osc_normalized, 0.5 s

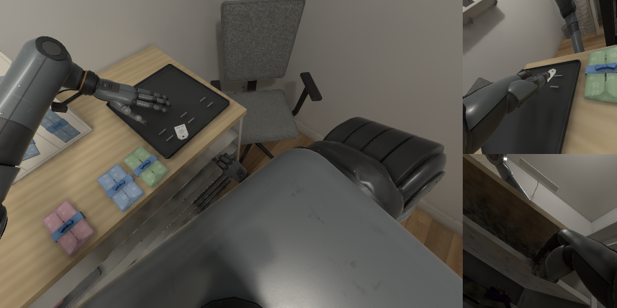R 379 -170 693, 95 25 -20, 19 6 98, 0, tips 17 34 124, 24 57 125, 6 44 75, -13 40 67. L 579 -14 911, 1 -7 -100, 48 87 -6, 47, tips 71 -87 87, 34 -146 92, 6 -156 97, -22 -146 95. Base. Camera 100 -38 1349, 36 -28 -89, -61 -79 0

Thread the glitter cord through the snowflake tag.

[-0.012, -0.001, 0.021, 0.000, 0.000, 0.000, 1.00, 0.000, 0.034, -0.006, -0.004, -0.044, -0.009, 0.000, 0.000, 0.000, 0.000, 0.000, 0.000, 0.000, 0.000, 0.000, 0.000, 0.000, 0.000, 0.01, 0.000, 0.000, 0.000, 0.000, 0.000, 0.000, 0.000, 0.000, 0.000, 0.000, 0.000, 0.000, 0.000, 0.000, 0.000]
